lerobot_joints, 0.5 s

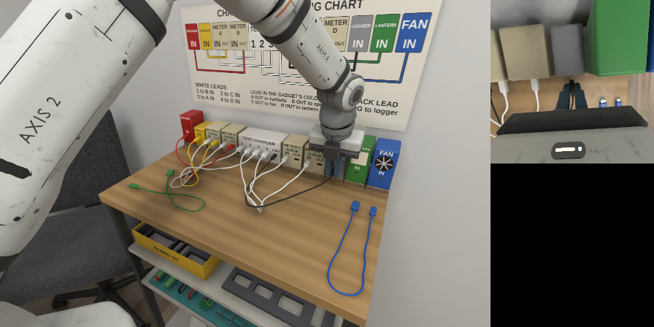R joints 62 42 86 9 38 -26, 386 -578 51, 19 -17 -97, -67 -74 0, 9. Torso joints 426. Base. Camera -108 -260 398, 85 -16 -50, -21 -98 -5
{"j1.pos": 62.4, "j2.pos": 42.1, "j3.pos": 86.3, "j4.pos": 8.6, "j5.pos": 37.9, "j6.pos": -26.1, "grip.pos": 8, "t1.pos": 425.8, "forward.pos": 0.0, "left.pos": 0.0, "turn_left.pos": 0.0}

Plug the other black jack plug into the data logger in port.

{"j1.pos": 61.9, "j2.pos": 43.9, "j3.pos": 83.1, "j4.pos": 8.4, "j5.pos": 39.0, "j6.pos": -25.4, "grip.pos": 0, "t1.pos": 425.8, "forward.pos": 0.0, "left.pos": -0.1, "turn_left.pos": 0.0}
